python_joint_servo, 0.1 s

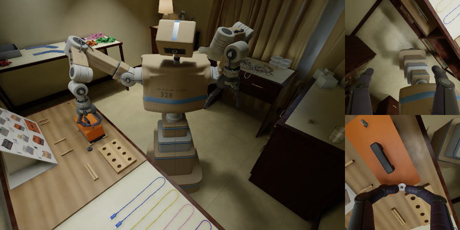R joints 6 126 -3 125 -68 29 29, 259 -479 915, 0 0 -100, -16 99 0, 11, tips 0 -15 130, 0 12 131. L joints 160 2 -132 77 -84 71 -129, 371 172 1113, 0 0 -100, 0 -100 0, 126, tips 0 75 146, 0 -74 147. Torso joints 381. Base. Camera 965 -116 1556, -77 8 -64, 9 100 2
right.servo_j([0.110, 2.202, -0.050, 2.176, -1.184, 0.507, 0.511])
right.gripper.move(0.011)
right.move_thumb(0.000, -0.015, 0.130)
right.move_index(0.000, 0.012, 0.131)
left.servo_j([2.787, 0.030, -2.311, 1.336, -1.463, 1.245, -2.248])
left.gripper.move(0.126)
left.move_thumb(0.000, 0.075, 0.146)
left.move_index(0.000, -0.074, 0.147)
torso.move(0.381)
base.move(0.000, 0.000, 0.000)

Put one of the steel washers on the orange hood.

right.servo_j([0.102, 2.196, -0.050, 2.175, -1.180, 0.496, 0.512])
right.gripper.move(0.000)
right.move_thumb(0.000, -0.013, 0.129)
right.move_index(0.000, 0.008, 0.129)
